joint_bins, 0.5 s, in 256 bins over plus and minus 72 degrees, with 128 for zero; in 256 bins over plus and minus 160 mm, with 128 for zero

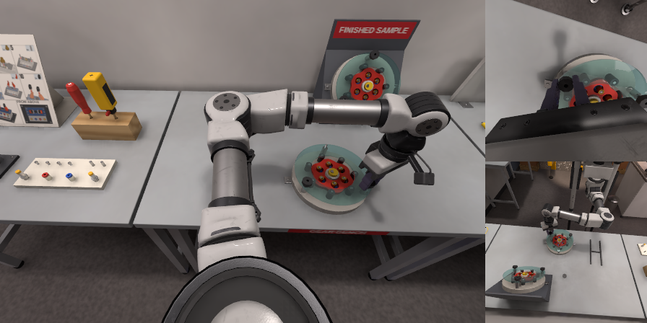R joints -13 92 84 110 86 94 54, 589 -315 66, 0 0 -100, -48 88 0, 25. Torso joints 622. Base. Head 3 50. Camera 247 3 549, 64 3 -77, 5 -100 0

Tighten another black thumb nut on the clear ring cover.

129 127 127 128 129 130 234 0 128 128 128 128 128 128
